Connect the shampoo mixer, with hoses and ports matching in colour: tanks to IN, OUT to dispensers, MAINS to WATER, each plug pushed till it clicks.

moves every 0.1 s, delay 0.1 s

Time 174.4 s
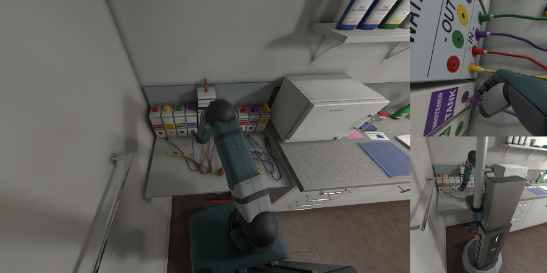C549 R478690418430532564553583517002t515535623i516560625m506545562e513574336 E490549

R499501504
R500500504
R500499504500500500500t502513496i502485495
R500499503
Rt503516495i503483494
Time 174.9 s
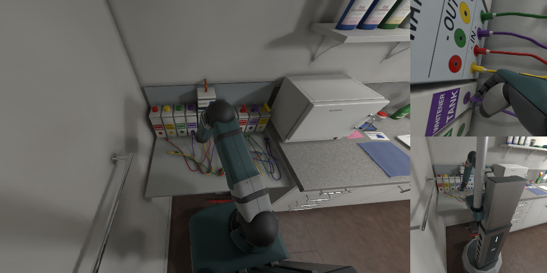C549 R478691419430532564554583516002t514535623i516560625m506545562e513576337 E490549

Rt504519493i504480492
Rt504522491i504477490
Rt504524490i504474488
Rt505526489i502471486
Ri500470485
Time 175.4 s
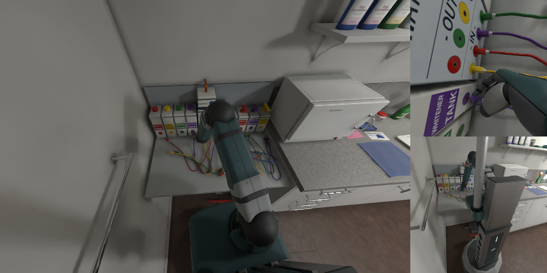C549 R478691419431533564554583516001t514537623i520560625m506545562e513576337 E490549

Ri503471486
Rt507526488
hold
R498498502
R497496502
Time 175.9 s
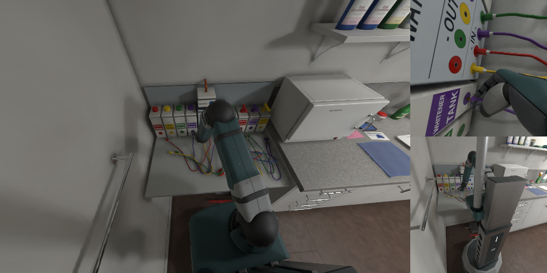C549 R478691419431532564554583516001t514536623i516560625m506545562e513576337 E490549

R497495502
R497495502
R496495503
R496495504
R497496505
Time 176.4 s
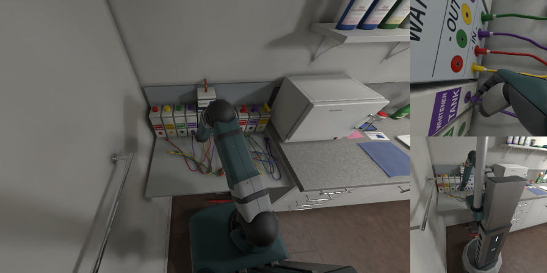C549 R478690419430533564554583516001t517537623i516561625m506545562e513575336 E490549

R497496506
R497497505
R497497503t502525489
hold
hold
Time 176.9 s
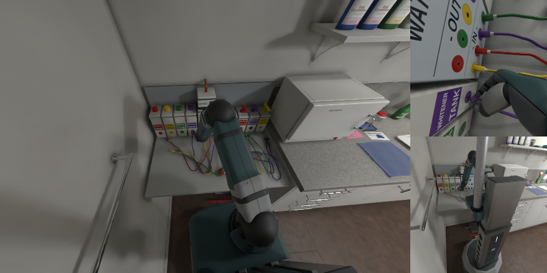C549 R478690419431533564554583516001t517537623i516561625m506545562e513575336 E490549

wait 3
R498498503t502528486i506467483
R499499504t502531484i507465481
R498499505
R497498507
R497497508t504531484
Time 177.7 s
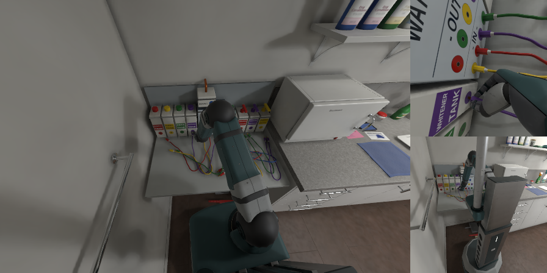C549 R478690420431533564554583516001t515537623i516561625m506545562e513575337 E490549

R497497509
R497497507
R498497503
hold
R498498503
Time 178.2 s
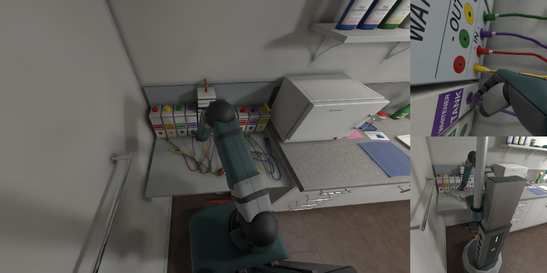C549 R478690421431533564554583516001t515537623i516561625m506545562e513576337 E490549

hold
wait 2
R499499501t502516494i504481493
R500500499t500501500i500499500
R500500499t500498500i499502500
R500499499500500500500t500496500i499504500
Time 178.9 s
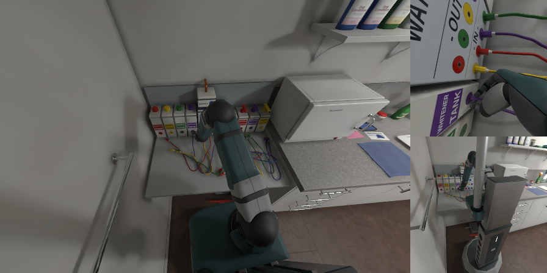C549 R478690420431533564554583516001t516536623i517562626m506545562e513576337 E490549

R500500495498501500500i500502499
R500500491496502501500t500498500
R501500490495502501500t500497500m500499502
R501501490495502500500t500497500m500499506
R501501490495502500500t500497501i499500501m500499507
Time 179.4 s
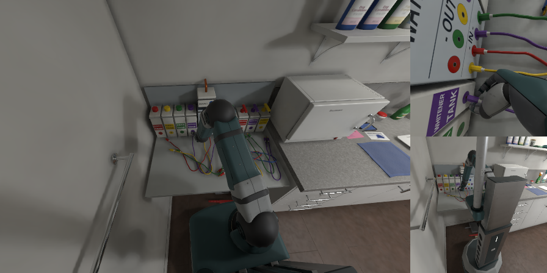C549 R478690417432535564553584511007t515532623i516565625m506544563e513573335 E490549

R500500490495502500500t500498501m500498505
R500499494t500498501m500498504
R500500497m500499503
hold
Rm500501502
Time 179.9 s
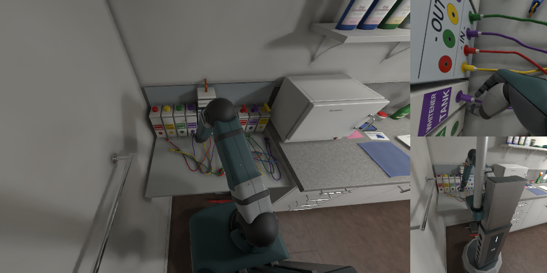C549 R479691414433539564553584505009t515529624i515565626m507542571e513572334 E490549

hold
Rm500501502
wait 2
R500501501m500501501
Rt500505500i501493500
R500501501
Rt500505500i501493500
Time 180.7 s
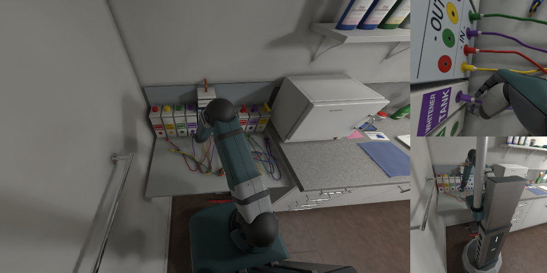C549 R479691414433539563553584505009t515529624i515564626m507543574e513572334 E490549

Rt500505500i500495500
Rt500504500
Ri500497499
Rt500504498i501493497m500500499
R500499502t500503500i500499499m499500500
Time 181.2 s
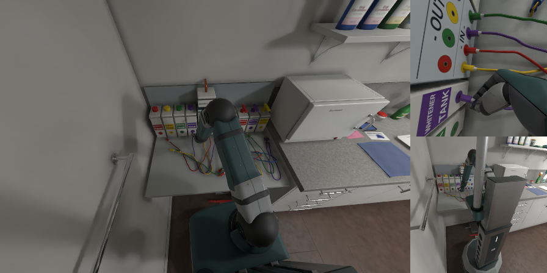C549 R479691414433539563553584505000t515536625i516557626m507544574e513572334 E490549

R499499504i500499500
R499498505t500505499i501494498
R499497506t502514495i503484494m500500497
R499497507t502515494i503482493
R498497508t502512496i502485495
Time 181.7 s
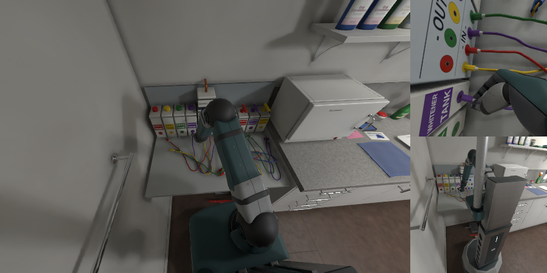C549 R478691415433539563554584505000t514538624i516557626m506544573e513572335 E490549

R497497509m500500497
R497497511501501501500t502511497i502486496m500500497
R497496512t502509497i502487496m500500497
R496495513t502506498i501490497m500500497
R496495515i502490497m500500497
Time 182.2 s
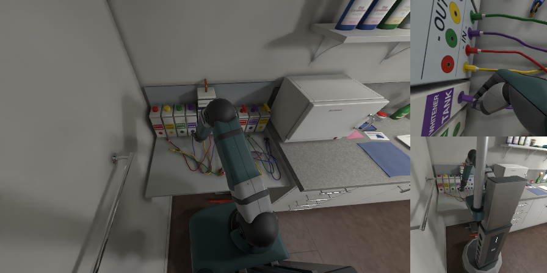C549 R478691416434540563554584503000t513538624i516557626m506544569e513573335 E490549

R495495516t503504499i502491498
R496495516t502503500i501492498m500500499
R496495514t502502500i501493498m500500501
R496496512m500500503
R495498512
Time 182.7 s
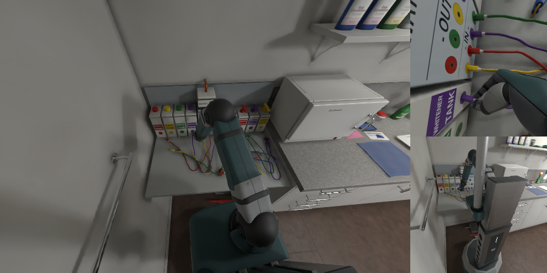C549 R478690417434540563554584503000t513539624i515559627m506544567e513573336 E490549

Rt502501500m500500503
R497498512
Rm500500502
R496497511i501494499
R498499504t502499500i501497499m500500502
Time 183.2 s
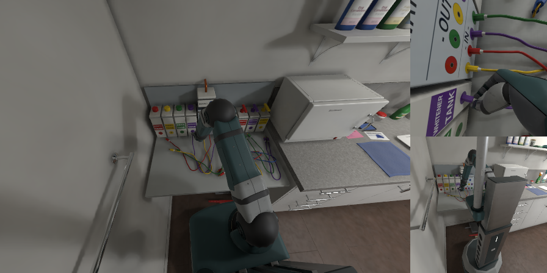C549 R478690418434540564554584503000t513538624i516558627m506544570e513573336 E490549

R500502497t502494500i500502499m500500502
R500503495t501491500i500506498m500500502
R500501495t500491500i499508499m500500502
R501500495t500495500i499506500
R501500496
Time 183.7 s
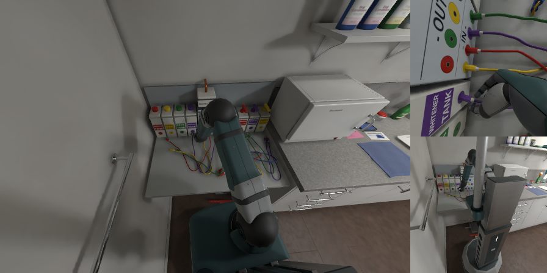C549 R478691415433538564553585505009t515529624i515564625m506544573e513572335 E490549

hold
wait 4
Rt500499500i500501500
hold
R501497497500498499500
R503493493501496498500t500499500
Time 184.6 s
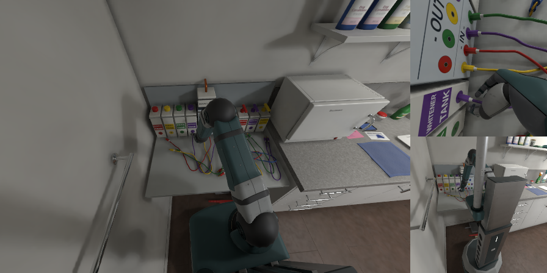C549 R479691414433538564553585505011t515528624i515566626m506544574e513572334 E490549

R501490490504491495500
R495489490507483490500
R489491490508478487500
R485493492509476485500
R483494491510475485500
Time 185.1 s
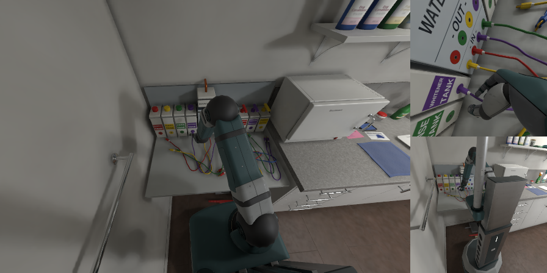C549 R477687409426542552560576524013t515527624i515569626m506544574e513568331 E490549

R481494491511475485500i500495499
R479495491511475484500i500490498
R476496492511475484500i500485497
R472496491511474485500i502478497
R468496490511474485500i504471496
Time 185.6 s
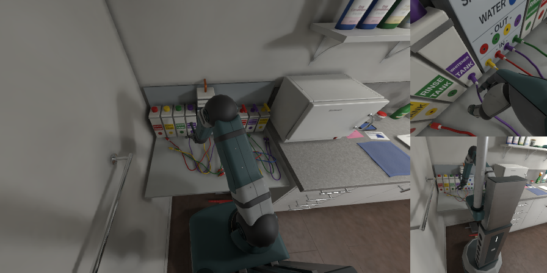C550 R470684405423559525558547566023t515527624i512587626m506544574e511566329 E490549

R464496490512474485500i505464496
R459496491512474486500i506456494
R453495490513473486500i508449492
R447495489515471486500i509443489
R439495487516470486500i510438487
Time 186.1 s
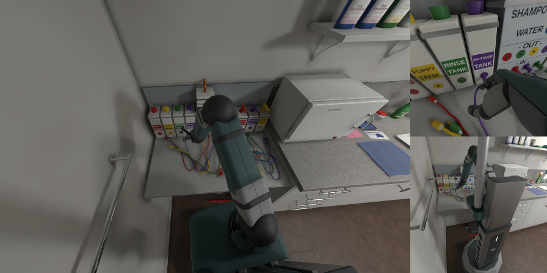C550 R464684402435575509537521590017t515527624i513576626m506544574e508565327 E490549

R508507496497502499500t500484500i499515502 B500500498
R525504501i495537509
R515501501499502500500i496539509
hold
R496501499i500508500
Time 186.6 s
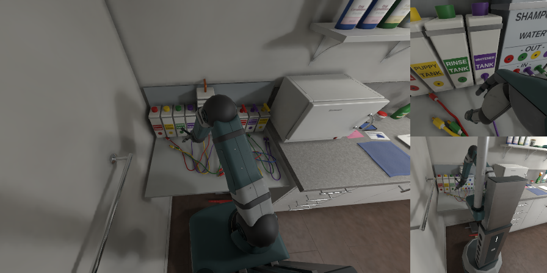C549 R467685402435576509539523589031t515513625i515575625m506544574e510565328 E490549

R499500499
Ri500501500
R498499499t500511500i500492500
R497495500t500514500i500488500
R496491500501499500500i500488500
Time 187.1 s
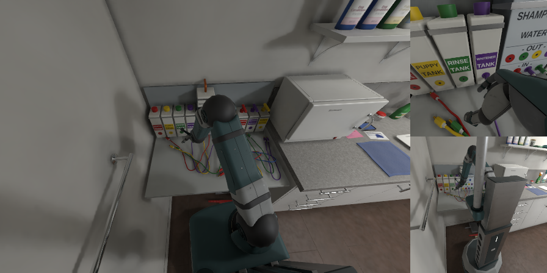C549 R466685402435576509539522589034t515513624i515581625m506544574e511565328 E490549

R491490499502496499500t500502500i500495500
R486491498504493498500t501511498i501488498m500500499
R483494498506491497500t500503500i500495500m500500501
R482497497507491497500t500503500m500500501
R481499497507490497500t501510498i501490498m500499500
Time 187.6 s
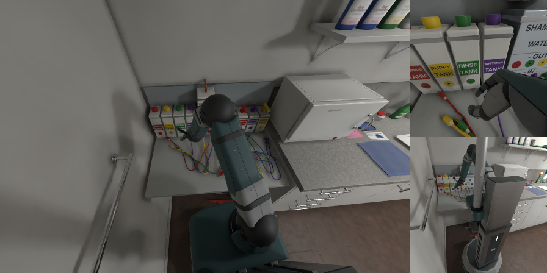C549 R461681401437577508531516593011t515528624i516565625m506544573e510564326 E490549

R481501497508490496500t503526491i504474490m500500497
R480503497508490496500t500498500i500502500m500500501
R481505497508491497500i498511503m500500501
R483508498507492497500i498514504
R485509498505494498500t499494502
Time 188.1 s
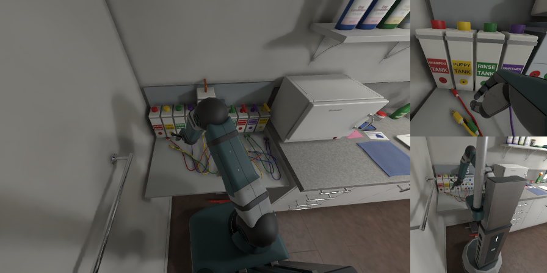C549 R452682400440580508515502599003t516533623i516560624m506544574e505567326 E490549

R490509498503496499500
R495507499
hold
hold
hold
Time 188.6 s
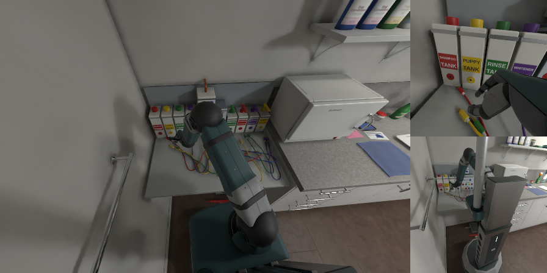C549 R447686399442581508509496600012t515527625i515566625m506543574e502571328 E490549

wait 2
R500500500t500499500i500502500
R499501499
R497503498
R495505498500500501500
R494508497500500502500
R493511496500500502500
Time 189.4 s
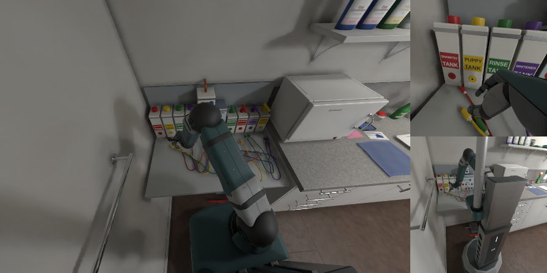C549 R446687398441580508509496600014t515527625i515568625m506543574e501571328 E490549

R492515496
R492517496500499501500
R493519496
R494520497500499500500
R497517498
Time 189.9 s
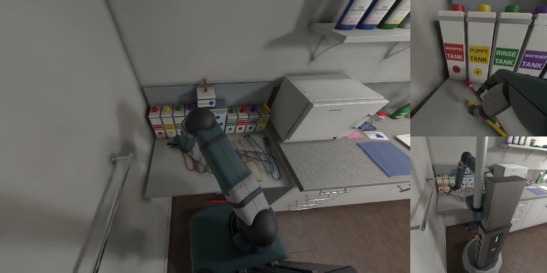C549 R442695396439579507508497600014t515527625i515568625m506543574e498578330 E490549

R499511499
R500505500
hold
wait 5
Rt500506500i500496500
R500501500
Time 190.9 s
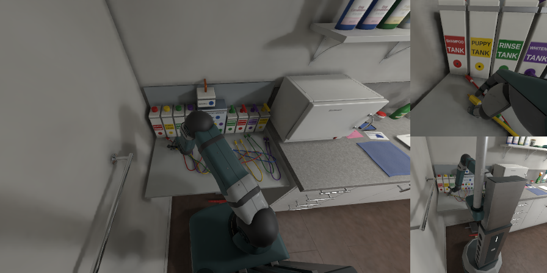C549 R441700396439579507507497600014t515527625i515568625m506543574e496582331 E490549

Rt500506500i500496500
R500500500i500495500
Rt500504499i500497499
Rt501508498i501493498m500500497
Rm500500498
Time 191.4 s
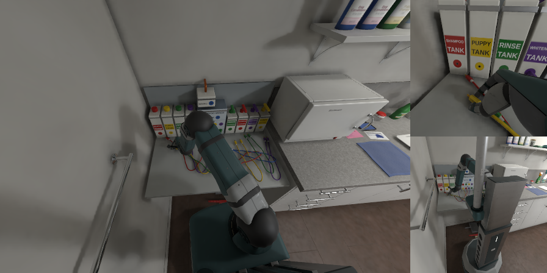C549 R441700396439579507507497600006t515532625i515563626m506543574e496582332 E490549

Rt500502500i500498500m500500499
Rt500497501i500502501m500500502
Rt500495500i500504500
hold
Rt500496500
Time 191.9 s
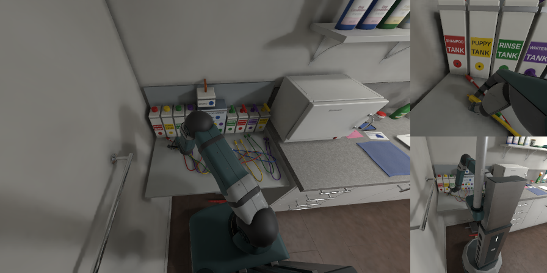C549 R441700396439579507507497600009t515530625i516565626m506543574e496582332 E490549

Rt500507500i500495500
Rt500507500i500496500
Rt500508499i500495500
Ri500497499
Rt501510497i501490497m500500498
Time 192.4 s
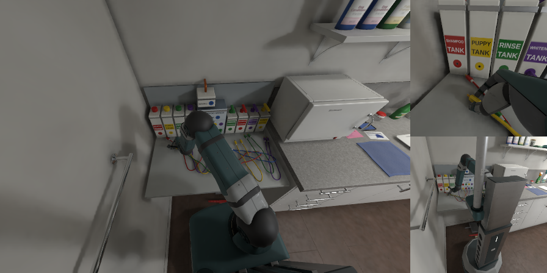C549 R441700396439579507507497600005t515533625i516564626m506544574e496582332 E490549

Rt502516494i503483494m500500497
Rt502518493i503481493m500500497
Rm500500497
Rm500500497
Rm500500497
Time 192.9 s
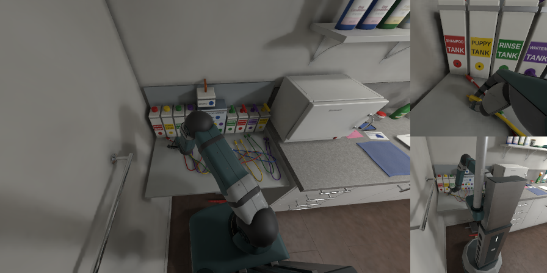C549 R441700396439579507507497600002t515536624i515562625m506544571e496582332 E490549

Rm500500497
hold
Rm500500497
hold
Rm500500497
Rt502520493i504479492
R500499498t503527488i506472487m500501498
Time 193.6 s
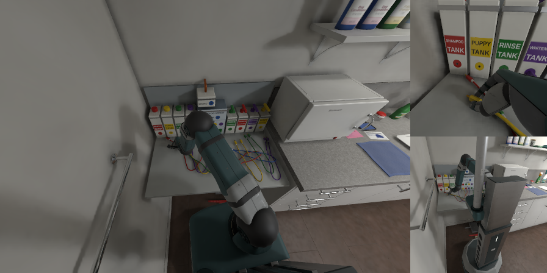C549 R441700396439579507507497600002t515536624i515562625m507544565e496582332 E490549

R499498495500499500500t503528488i505471487
R496498487500498500500m500501499
R494498480500497500500
R494498477500497500500
R493498476500496500500t506528488
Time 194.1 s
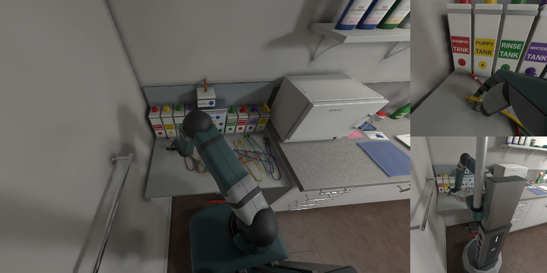C549 R440699389439579505504497600001t512536624i517561625m507545563e494580329 E490549

R493499475500496500500
R493500475500496500500t509528488
R493500475500496500500
R492500475500496500500
R492500475500496500500
